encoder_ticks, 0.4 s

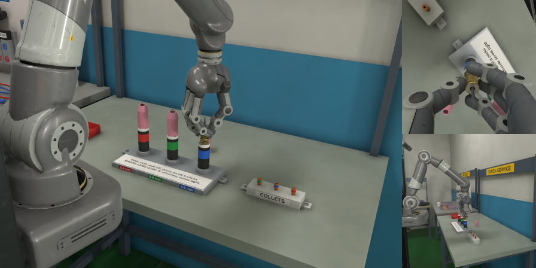R joints -8 14 -7 116 -13 58 -168, 516 12 150, 0 0 -100, -88 47 0, 15, tips 0 -15 175, 30 4 174, 0 24 179, -30 4 174. Torso joints 717. Camera -243 -601 570, 70 58 -41, 65 -76 3
1957,2205,1964,3372,1898,2712,131,15,0,-15,175,30,4,174,0,24,179,-30,4,174,717

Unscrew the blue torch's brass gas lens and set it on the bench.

2051,2202,2069,3374,1866,2711,84,1,0,-6,172,30,7,176,0,2,171,-30,7,176,716
